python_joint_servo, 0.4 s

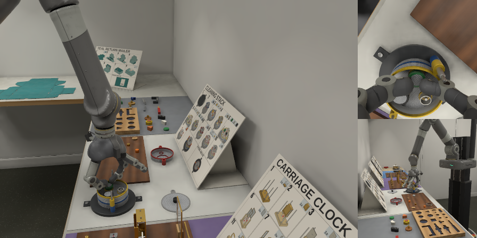R joints 1 37 -18 127 28 23 -68, 449 -127 58, 0 0 -100, 97 22 0, 7, tips 0 -18 158, 30 125 157, 0 13 160, -30 125 157. Torso joints 874. Base. Camera 188 -901 613, 52 76 -38, 83 -56 2
arm.servo_j([0.022, 0.652, -0.322, 2.223, 0.496, 0.409, -1.182])
arm.gripper.move(0.007)
arm.move_thumb(0.000, -0.018, 0.158)
arm.move_index(0.030, 0.125, 0.157)
arm.move_middle(0.000, 0.013, 0.160)
arm.move_ring(-0.030, 0.125, 0.157)
torso.move(0.874)
base.move(0.000, 0.000, 0.000)

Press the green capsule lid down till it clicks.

arm.servo_j([0.028, 0.661, -0.312, 2.221, 0.505, 0.398, -1.183])
arm.gripper.move(0.005)
arm.move_thumb(0.000, -0.015, 0.158)
arm.move_index(0.030, 0.125, 0.158)
arm.move_middle(0.000, 0.013, 0.159)
